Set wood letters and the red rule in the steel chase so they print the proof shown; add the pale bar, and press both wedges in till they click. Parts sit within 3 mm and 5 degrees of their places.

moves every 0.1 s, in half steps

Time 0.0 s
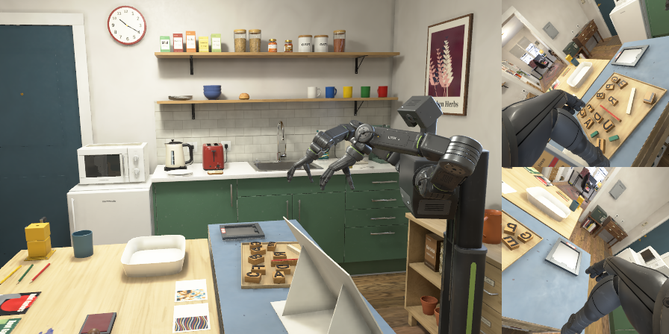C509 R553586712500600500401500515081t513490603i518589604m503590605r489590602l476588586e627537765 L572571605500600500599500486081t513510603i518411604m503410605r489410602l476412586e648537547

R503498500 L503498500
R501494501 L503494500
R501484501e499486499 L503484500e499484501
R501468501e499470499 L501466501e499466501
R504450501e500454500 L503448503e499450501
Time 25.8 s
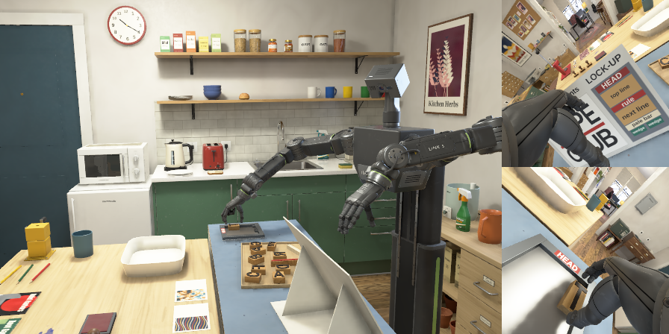C509 R477632717500600501401500487058t512504605i520575606m505575605r492534555l482533549e556556757 L567578517500600500592500538081t513510603i518411604m503410605r489410602l476412586e662521533

R501476501l500500501
hold
hold
hold
hold
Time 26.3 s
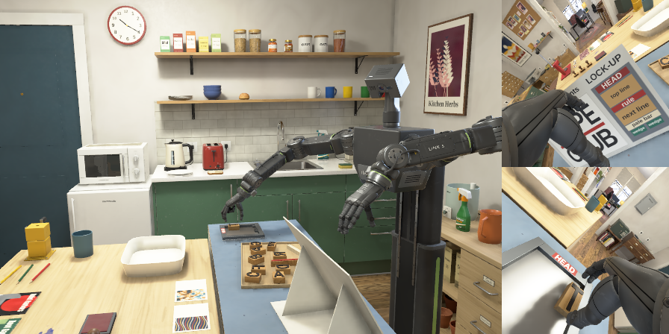C509 R476631717501600501401501487058t512504605i520575606m505575605r492534556l482533550e556555758 L567578517500600500592500538081t513510603i518411604m503410605r489410602l476412586e662521533

R512494469t500505500i500496500m500495500e493498493
R523490434501502501500e486500486
R536486390i500496500e474504473
R545482362500504500500t500506500m500497500e465508461
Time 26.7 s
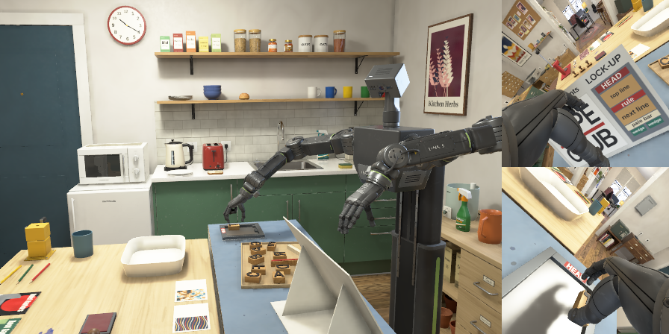C509 R480629706500600501401500488049t512508605i520571606m505570605r492534556l482533550e555555756 L567578517500600500592500538081t513510603i518411604m503410605r489410602l476412586e662521533

R550480344t500501500m500499500
R553480338499504501500
R551482337m500501500
R553484336499504501500
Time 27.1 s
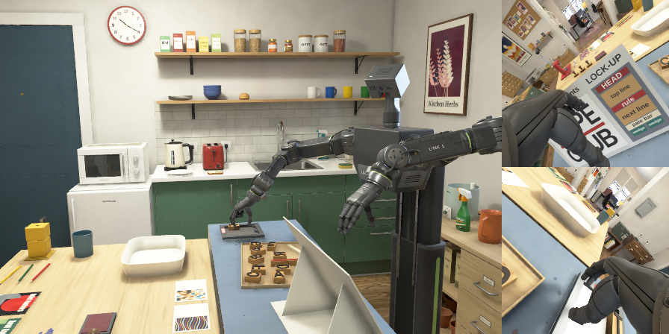C509 R488626679499600501401500490048t512509605i520570606m505569605r492534556l482533550e548558747 L567578517500600500592500538081t513510603i518411604m503410605r489410602l476412586e662521533

R554488337e446524394
R553490336499504499500e449522383
R553494336e454522372
R553496336500504500500e459514359
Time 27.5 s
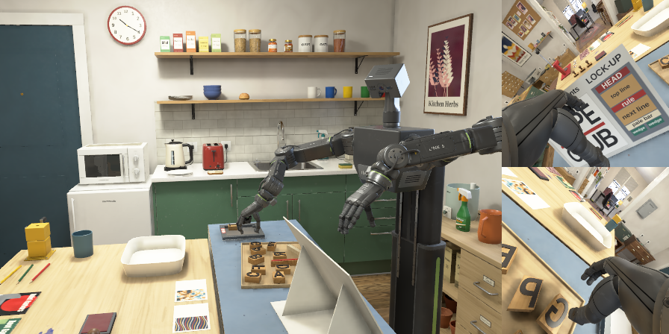C509 R496625652500600500400500492048t512509605i520570606m505570605r492534556l482533550e539562729 L567578517500600500592500538081t513510603i518411604m503410605r489410602l476412586e662521533

R554500337e462488345
R554502337e469466332
R553504338500502500500e482448323
R553506338500504500500e501442313
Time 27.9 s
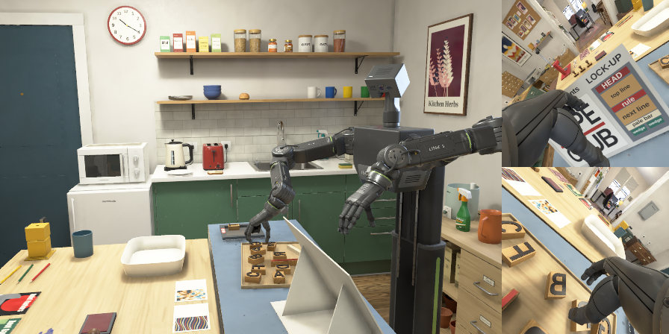C509 R505626625501600501400501493048t512509605i520570606m505570605r492534556l482533550e534559703 L567578517500600500592500538081t513510603i518411604m503410605r489410602l476412586e663521533

R551508340499504501500e522458315
R551508340499504501500e543488325
R551510340e563532340
R553512341499502501500e584566353
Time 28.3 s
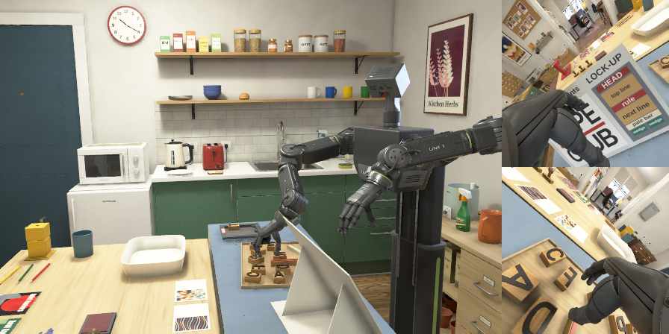C509 R513628599500600501400500495048t512509605i520570606m505570605r492534556l482533550e539555674 L567578516500600500592500538081t513510603i518411604m503410605r489410602l476412586e663521533

R548514360499502501500e595578370
R540514386e597568390
R527510430499502501500e572544428
hold
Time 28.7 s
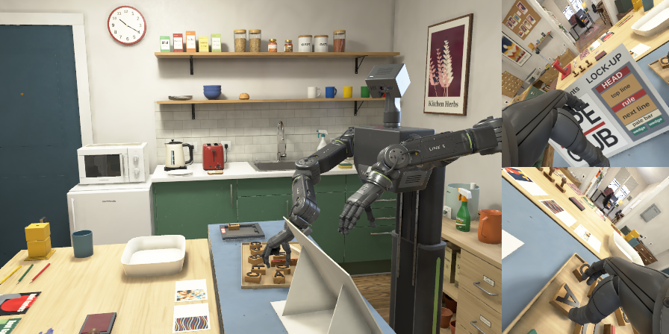C509 R519630580500600501400500497048t512509605i520570606m505570605r492534556l482533550e553565655 L567578516500600500592500538081t513510603i518411604m503410605r489410602l476412586e663521533

hold
R501502504
hold
hold
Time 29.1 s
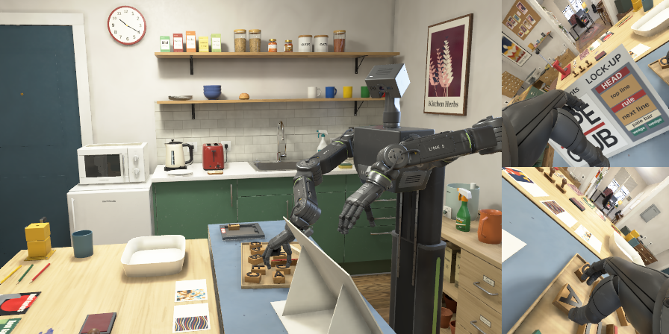C509 R519630580500600500400500497048t512509605i520570606m505570605r492534556l482533550e555566654 L567578517500600500592500538081t513510603i518411604m503410605r489410602l476412586e662521533

hold
hold
R500498506
hold
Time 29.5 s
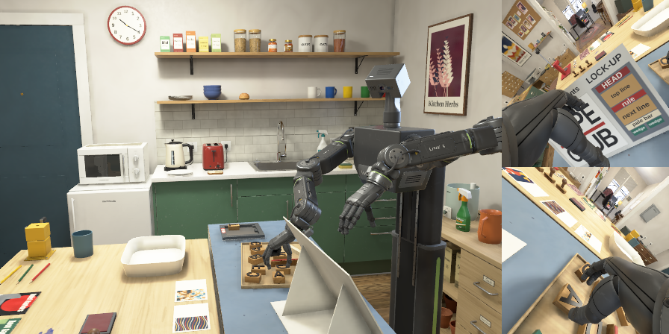C509 R519630580500600500400500497048t512509605i520570606m505570605r492534556l482533550e555567654 L567578516500600500592500538081t513510603i518411604m503410605r489410602l476412586e663521533

hold
hold
hold
R503518506
R503536506
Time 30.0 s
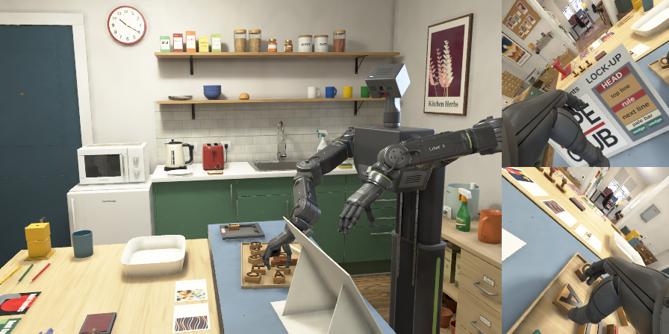C509 R519632580500600500400500497048t512509605i520570606m505570605r492534556l482533550e555567654 L567578516500600500592500538081t513510603i518411604m503410605r489410602l476412586e663521533

R503548506
R501544504e529530486
R503530503e524526493
Re516516496
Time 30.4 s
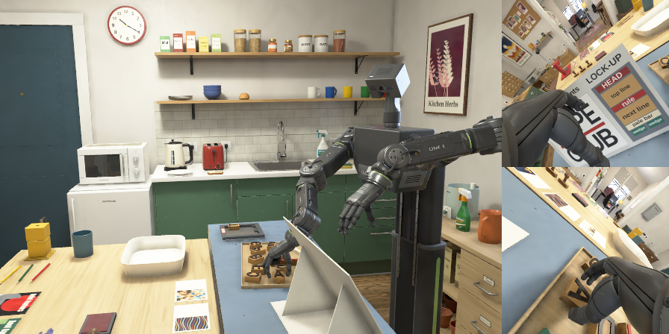C509 R519639580500600500400500497048t512509605i520570606m505570605r492534556l482533550e559571653 L567578516500600500592500538081t513510603i518411604m503410605r489410602l476412586e663521533

hold
hold
hold
Rt500503500i500498500m500497500
R501500504499498499500t500508500i500492500m500495500
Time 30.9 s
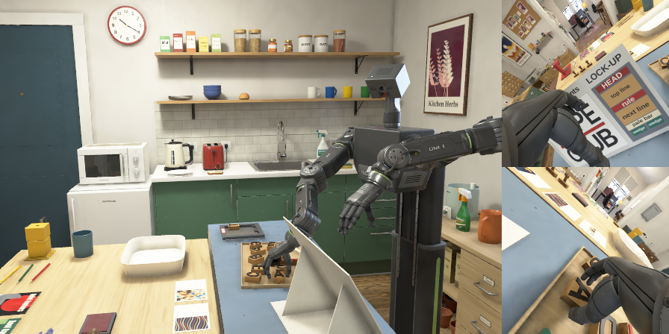C509 R519639580500600500400500497046t512510605i520569606m505568605r492534556l482533550e559572653 L567578516500600500592500538081t513510603i518411604m503410605r489410602l476412586e663521533

Rt500505500i500490500m500495500
Rt500504500i500495500m500495500
Rt500501500m500495500
R501496504t500504499i499497499m500498499
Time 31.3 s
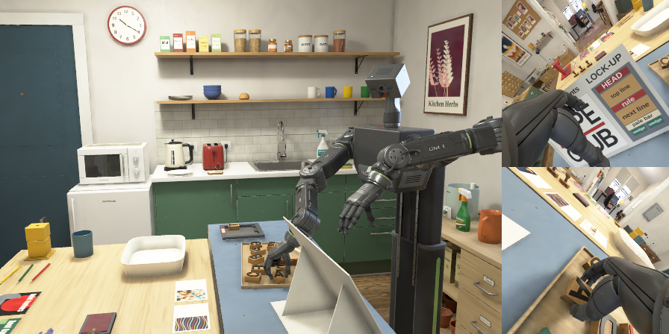C509 R519639580500600500400500496036t512514605i520563606m505563606r492534556l482533550e559572653 L567578517500600500592500538081t513510603i518411604m503410605r489410602l476412586e663521533

R501490504t501513497i499492498m500495498r500500498l500500498
R501480504t502521495i499488497m500492497
R503462503t502522494m500491497r500500497l501500498
R501446507t502522494i499487497m500490497l501501498
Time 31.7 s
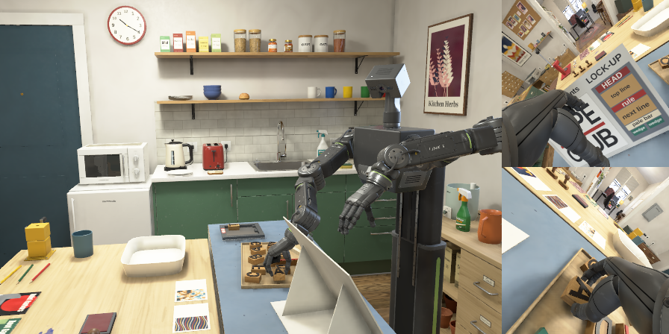C509 R519636580500600500400500496033t512516604i520561605m505562605r492534553l482533548e557571654 L567578516500600500592500538081t513510603i518411604m503410605r489410602l476412586e663521533

R491440531500490500500t502522495r500500498
R482446562500478500500r500500498l500500498
R468460600500462500500r500500498l500500498e408478633
R461470629500452500500e410476664
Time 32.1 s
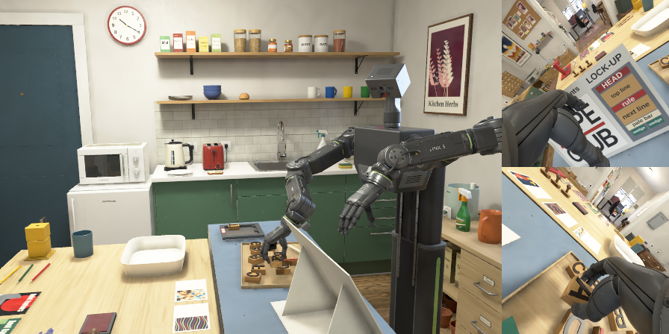C509 R516628590500600500401500483033t512516604i521561605m506562605r492534551l482533545e547568666 L567578516500600501592500538081t513510603i518411604m503410605r489410602l476412586e663521533

R456478648500446500500r500500498l500500498e423472680
R456482653501442499500e443470683
R454486655501442499500e462468680
R456488653501440499500t503522494r499501498l500501499e481466674
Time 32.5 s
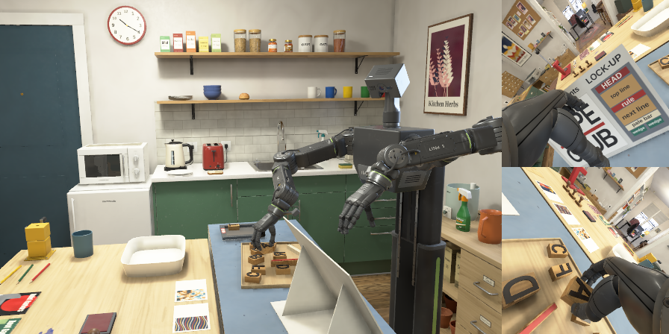C509 R508625614499600500412499453033t512516604i521561605m506562605r492534549l482533544e536563695 L567578517500600500592500538081t513510603i518411604m503410605r489410602l476412586e663521533

R453492653500442497500e498464668
R453494653499440499500e511460656
R452496655499442499500e520458639
R452498655500442500500
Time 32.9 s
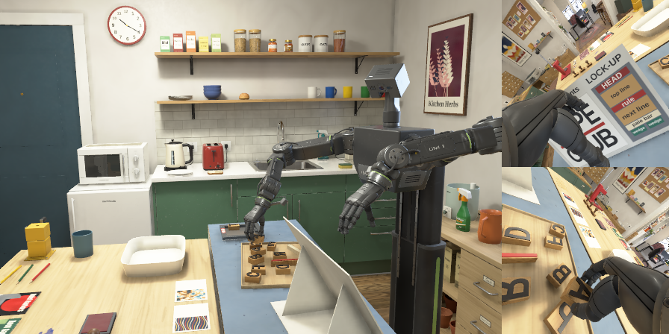C509 R500624638500600500432500427033t513516604i521561605m506562605r491534548l482534543e536557721 L567578517500600500592500538081t513510603i518411604m503410605r489410602l476412586e663521533

R453502653500442500500r500501499l500501500
R450504653500442500500
R449506652497442500500
R449510652497442500500
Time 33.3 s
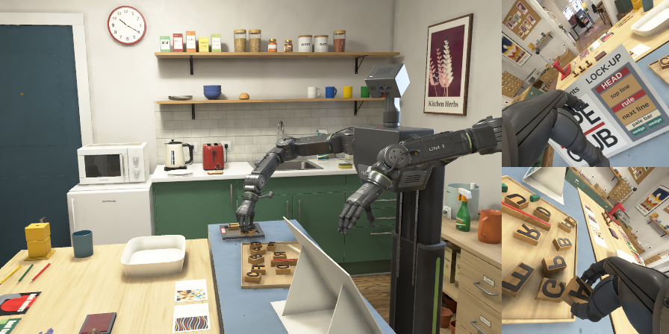C509 R493626662501600501459501409033t513516604i521561605m506562605r491535547l482535543e541553737 L567578517500600500592500538081t513510603i518411604m503410605r489410602l476412586e663521533

R450514653497442500500
R452516652499442501500
R453516650499440501500
R455518646499442501500
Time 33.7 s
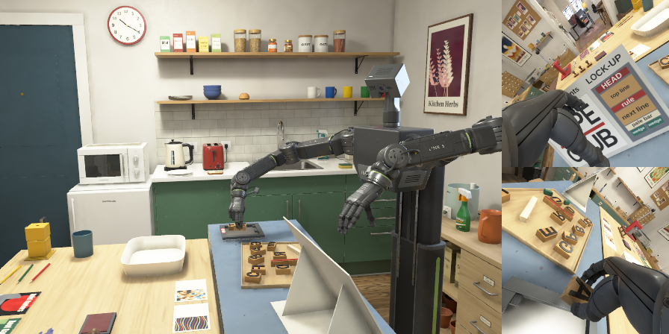C509 R484628687500600500490500400033t513516604i521561605m506562605r491535547l482535543e545559743 L567578517500600500592500538081t513510603i518411604m503410605r489410602l476412586e663521533

R461518629499448501500
R468516605499458501500
R482510568500472500500
R492504535
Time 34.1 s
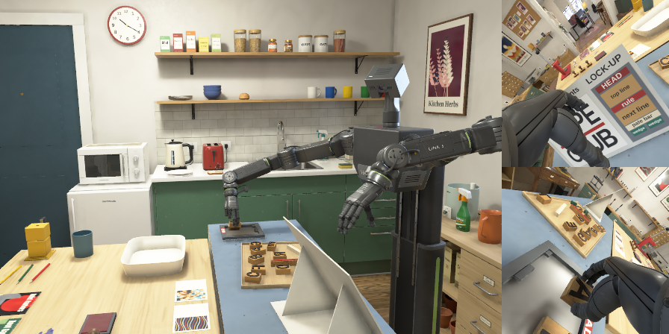C509 R479631703500600498512498401033t513516604i521561605m506562605r491535547l482535543e543563736 L567578517500600500592500538081t513510603i518411604m503410605r489410602l476412586e663521533

hold
hold
hold
hold
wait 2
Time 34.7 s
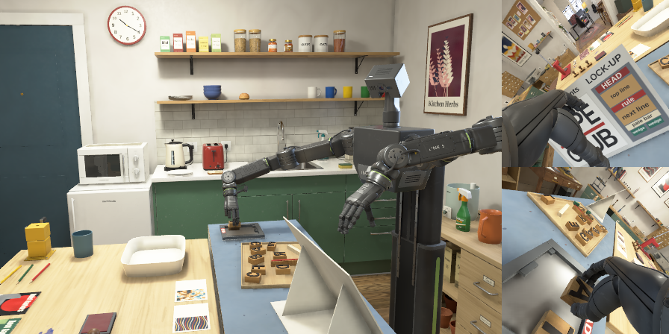C509 R479631704500600500514500401033t513516604i521561605m506562605r491535547l482535543e542564734 L567578517500600500592500538081t513510603i518411604m503410605r489410602l476412586e663521533

R503498497
hold
hold
hold
hold
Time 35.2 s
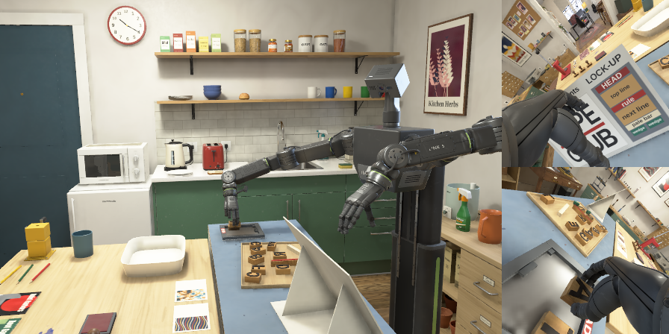C509 R479631703500600500514500401033t513516604i521561605m506562605r491535547l482535543e542564734 L567578517500600500592500538081t513510603i518411604m503410605r489410602l476412586e663521533

R504520501
R506538500503502500500
R506546500
R504538499
